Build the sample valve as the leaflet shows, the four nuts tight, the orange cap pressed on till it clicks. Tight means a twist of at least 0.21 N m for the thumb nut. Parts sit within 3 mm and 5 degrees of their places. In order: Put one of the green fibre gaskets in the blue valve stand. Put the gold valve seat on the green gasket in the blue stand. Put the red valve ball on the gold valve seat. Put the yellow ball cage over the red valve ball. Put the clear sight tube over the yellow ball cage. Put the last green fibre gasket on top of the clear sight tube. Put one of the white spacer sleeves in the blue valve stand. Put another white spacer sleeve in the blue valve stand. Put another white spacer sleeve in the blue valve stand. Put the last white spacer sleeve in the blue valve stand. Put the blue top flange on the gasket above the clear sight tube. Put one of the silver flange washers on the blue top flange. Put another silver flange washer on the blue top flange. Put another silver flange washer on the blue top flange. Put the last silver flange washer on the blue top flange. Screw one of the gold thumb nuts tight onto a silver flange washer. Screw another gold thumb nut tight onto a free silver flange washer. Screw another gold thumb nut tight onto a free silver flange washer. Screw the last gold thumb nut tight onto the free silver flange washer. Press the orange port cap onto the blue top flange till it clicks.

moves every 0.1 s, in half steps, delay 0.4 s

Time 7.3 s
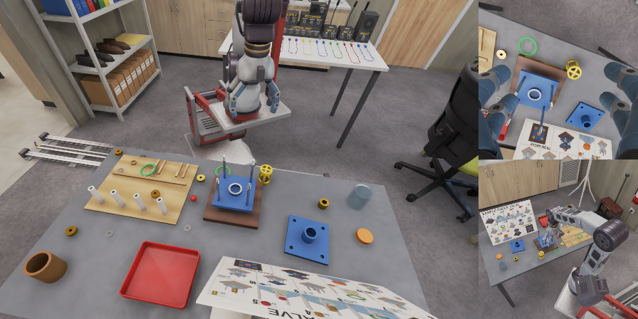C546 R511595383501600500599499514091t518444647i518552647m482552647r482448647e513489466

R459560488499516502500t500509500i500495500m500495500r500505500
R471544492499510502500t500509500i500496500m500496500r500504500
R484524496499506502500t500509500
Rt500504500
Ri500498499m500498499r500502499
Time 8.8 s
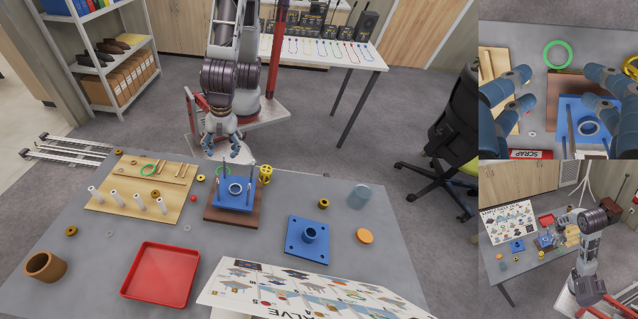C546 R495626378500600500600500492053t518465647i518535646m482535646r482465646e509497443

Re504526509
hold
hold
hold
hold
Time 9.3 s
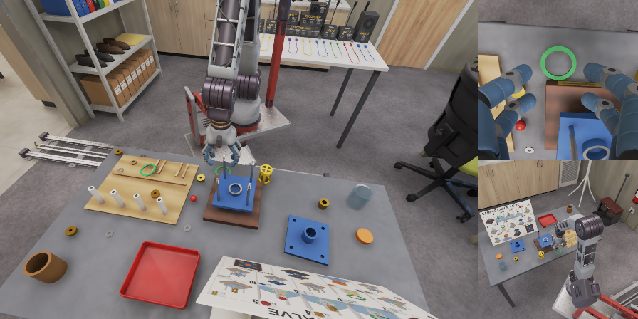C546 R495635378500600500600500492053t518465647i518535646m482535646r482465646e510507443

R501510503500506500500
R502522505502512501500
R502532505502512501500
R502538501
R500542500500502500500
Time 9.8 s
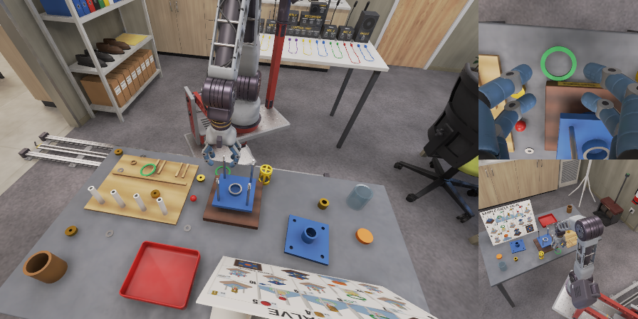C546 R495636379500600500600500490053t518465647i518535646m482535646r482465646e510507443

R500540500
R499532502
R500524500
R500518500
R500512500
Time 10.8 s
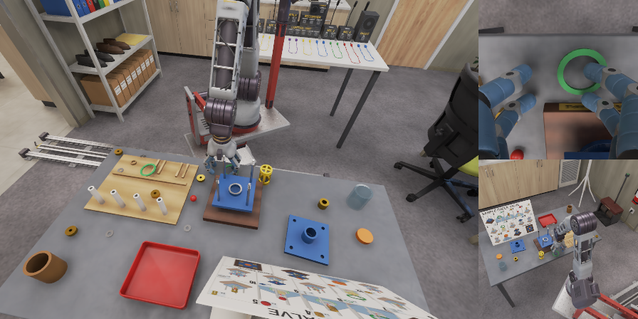C546 R495649379500600501599500485053t518465647i518535646m482535646r482465646e507510431

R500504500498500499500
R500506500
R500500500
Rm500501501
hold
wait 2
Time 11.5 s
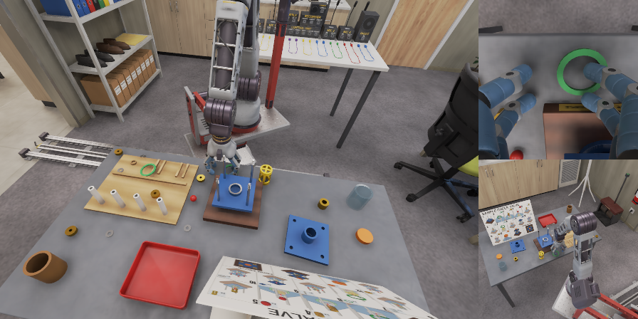C546 R495649379500600500599500485053t518465647i518535646m482534646r482465646e507510431

hold
R498488499
R498476499
R500466500
R500464500
R500468500
R500476500500502500500
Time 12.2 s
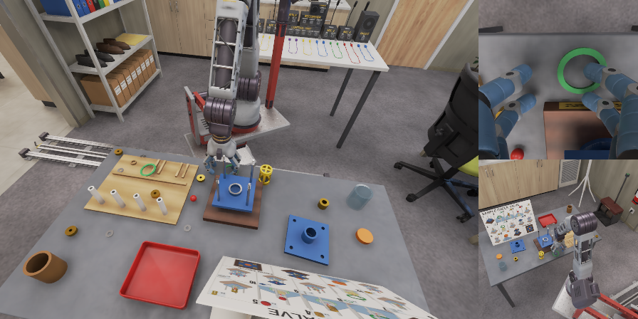C546 R495647379500600500599500485053t518465647i518535646m482535647r482465646e507509433

R500488500
hold
hold
hold
R502490501
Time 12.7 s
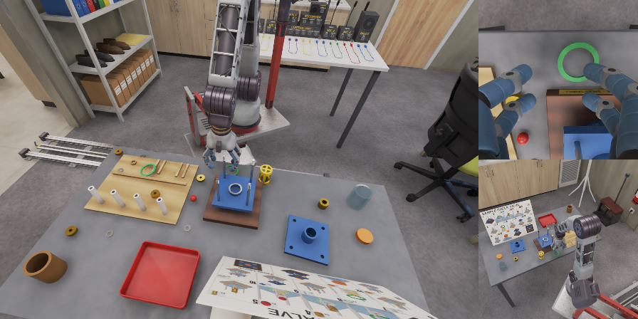C546 R495640379500600500599500484053t518465647i518535646m482536647r482465646e509507440

R505482503
R516488504
R529504505
R535514506500502500500
R532514507
R519510503
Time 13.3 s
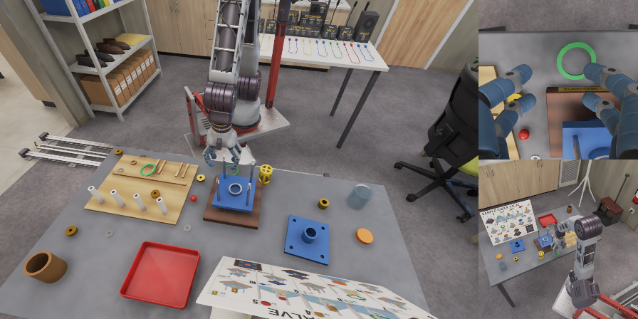C546 R497638380500600500599500484053t518465647i518535646m482536647r482465646e510507442

R508504502
hold
hold
hold
R500510500
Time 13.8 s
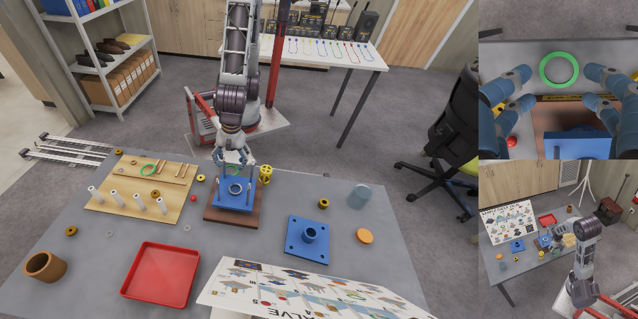C546 R502640381500600500599500483053t518465647i518535646m482536647r482465646e511507441

R500520500
R500526500
R499526502
R500524500
R500522500
R500516500
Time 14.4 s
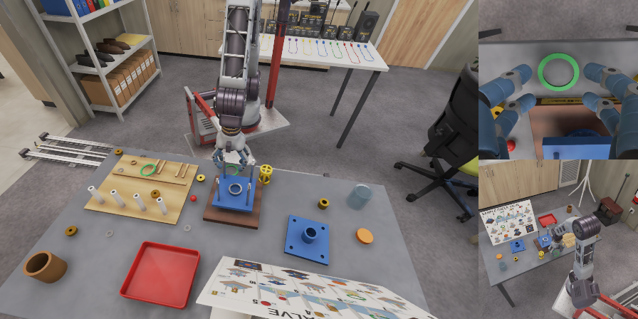C546 R502644381500600500599500483053t518465647i518535646m482536647r482465646e511508439

R500512500
R500506500
hold
hold
hold
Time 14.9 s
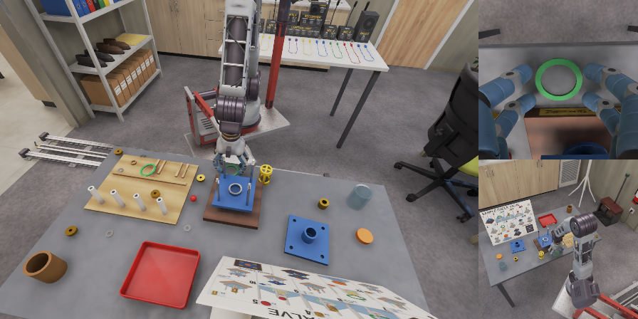C546 R502648381500600500599500483053t518465647i518535646m482536647r482465646e510509434

R500502500
R500504500
R500508500502500501500
R500508500
R500508500
R500500500
Rm500499500
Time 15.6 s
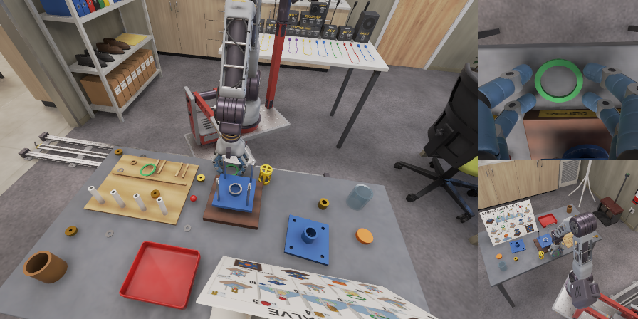C546 R502649381500600500599500483053t518465647i518535646m482536647r482465646e510509433

hold
hold
hold
hold
Rt500501500
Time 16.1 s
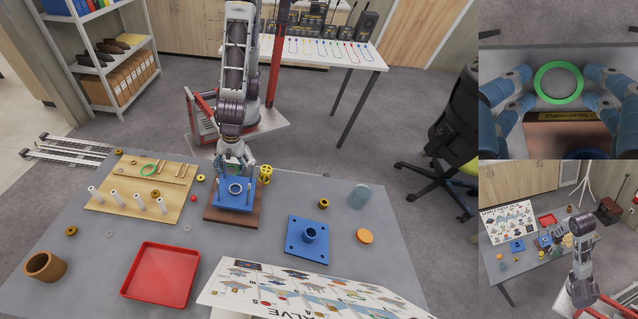C546 R502650381500600500599500483053t518465647i518535646m482535647r482465646e510509432

Rt500504500i500496500m500496500r500504500
Rt500506500i500495500m500495500r500505500
Rt500506500m500495500
Rt500506500i500495500m500495500r500505500
Rt500506500i500495500m500495500r500505500
Rt500506500i500495500m500495500r500505500
Rt500503500i500495500m500495500r500505500
Rt500500499i500501500m500500499r500505500
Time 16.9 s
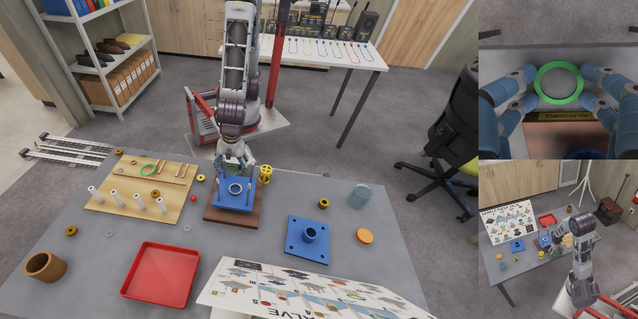C546 R502650381500600500599500483042t518472647i518530647m482530647r482470647e510509432

Rt500504499i500497499m500496499r500503499
Rt500508498i500491498m500491498r500508498
Rt500511498i500487497m500487497r500511497
Rt500509497i500486496m500486496r500513496
Rm500485496
hold
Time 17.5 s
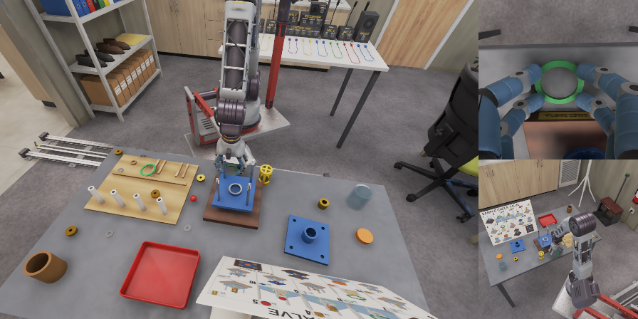C546 R502650381500600500599500483031t519479647i518526646m482526647r482475646e510509432

R500498500
R500496500
R500494500
R500488500
R500468500
R500446500
R500418500
R500396500
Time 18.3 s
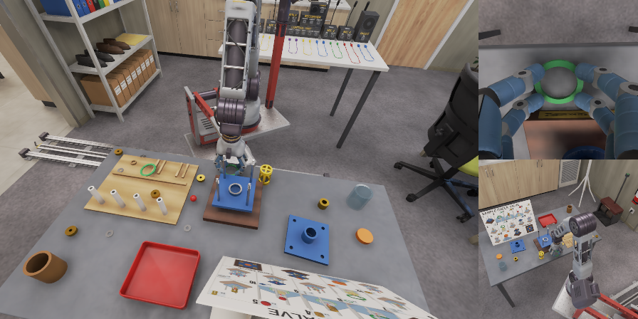C546 R502649381500600500599500483031t519479646i518526646m482526647r482475646e510509433

R500376500
R499370497
R501374494
R501388485
R505412464
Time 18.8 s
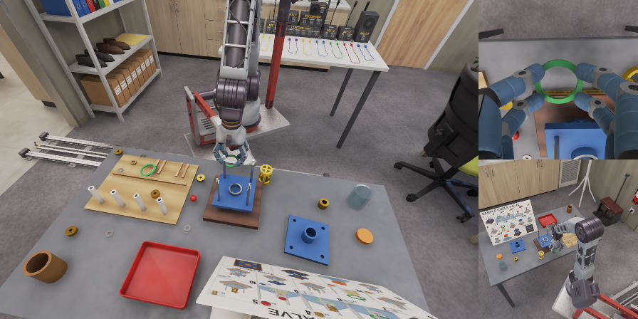C546 R502630381500600500599500483031t519479646i518526646m482526647r482475646e513505453

R506436440
R508464412
R510484395
R511504394
R509512406
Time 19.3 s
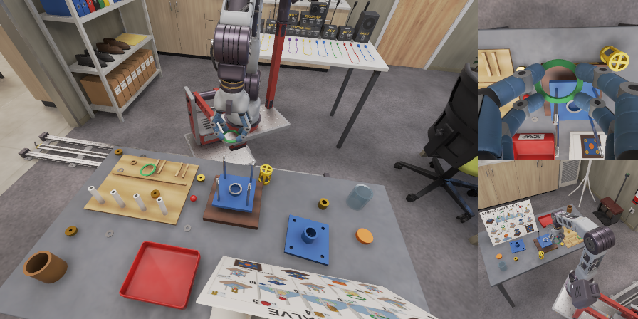C546 R503601374500600500599500483031t519479646i518526646m482526647r482475646e514505461

R507516428
R506514449
R503510472
hold
R500500500
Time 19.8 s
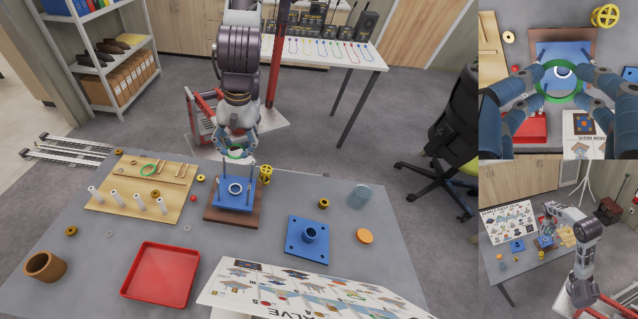C546 R506601351500600501599501483031t519479646i518526646m482526647r482475646e512508438

hold
hold
R499508502
R497520501498500499500
R497538501
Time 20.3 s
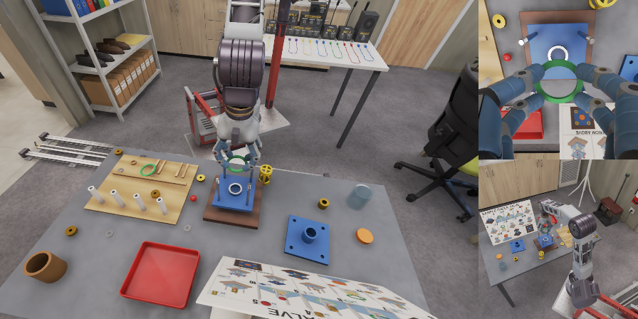C546 R506602348500600500599500483031t519479646i518526646m482526647r482475646e512508435

R499554502
R499564502
R499566502
R500564500
R500560500
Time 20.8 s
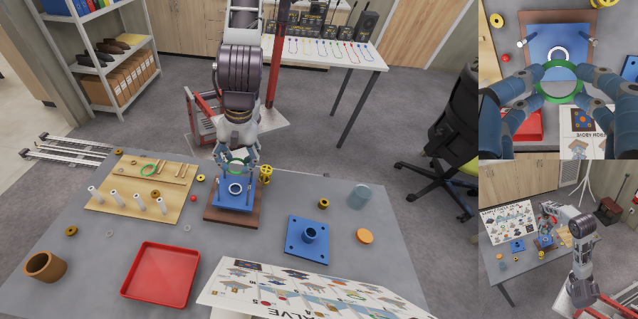C546 R506609348500600500599500483031t519479646i518526646m482526647r482475646e512509433

R500552500
R500540500
R502524501
R500510500
hold
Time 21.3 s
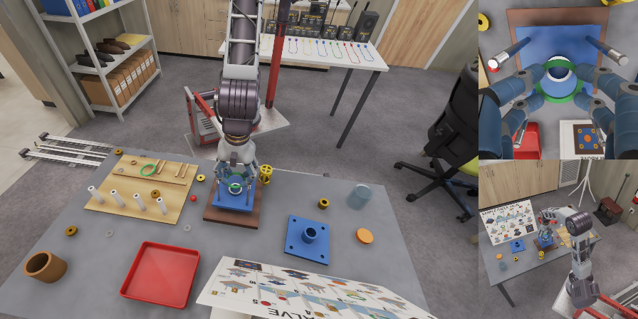C546 R506623348500600500599500483031t519479646i518526646m482526647r482475646e511511426

hold
hold
hold
R500502500
R500504500
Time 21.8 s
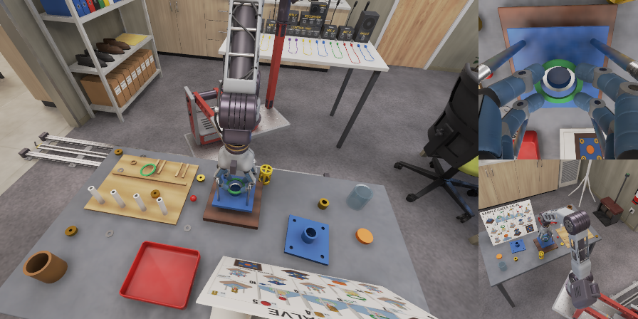C546 R506627348500600500599500483031t519479646i518526646m482526647r482475646e511512425

R500508500
R500510500
R500512500
R502512501
R502512501
R500512500
R498512499
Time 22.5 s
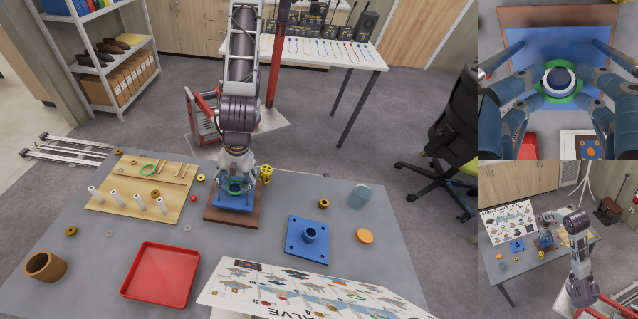C546 R506630348500600500599500483031t519479646i518526646m482526647r482475646e511512423

R500512500
R500512500
R500510500
R500506500
R500500500
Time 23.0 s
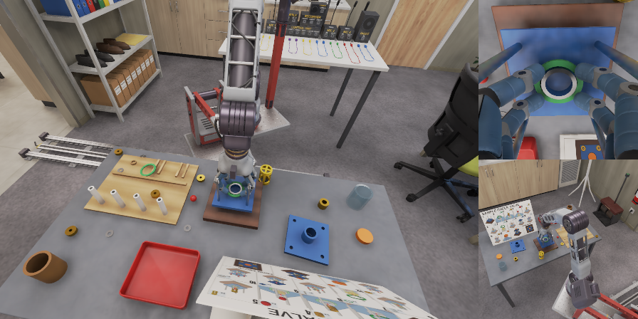C546 R506633348500600500599500483031t519479646i518526646m482526647r482475646e511513422

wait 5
Rm500486496
Rt499505498i500491497m500491497r500509497
Rt499495500i500500499m500500499r500499499
Rt499488500i500507500m500507500r500492500
Rt499487500i500509500m500509500r500491500
Ri500509501
Rt500497500
Ri500502500
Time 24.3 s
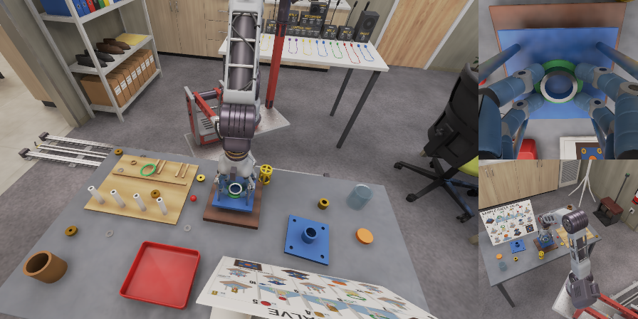C546 R506633348500600500599500483032t519477646i518525646m482525646r482474646e511513421

R500498500
R500478500
R500452500
R500422500
R500402500
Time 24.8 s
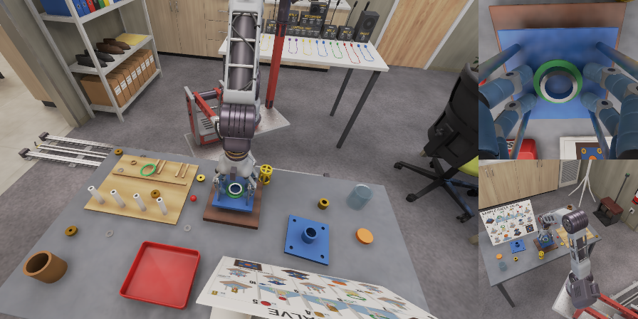C546 R506633348500600500599500483052t518466646i518534646m482534646r482466646e511513421

R500392500
R503398499
R512418499
R526440497
R554470496
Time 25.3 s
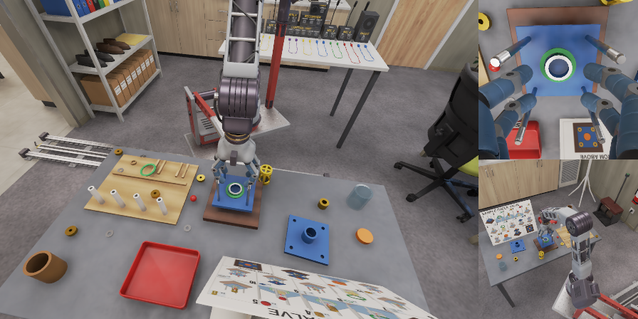C546 R506611348500600499599500483052t518466646i518534646m482534646r482466646e512509431

R580492493
R605518492
R621536491
R630554492
R630562492
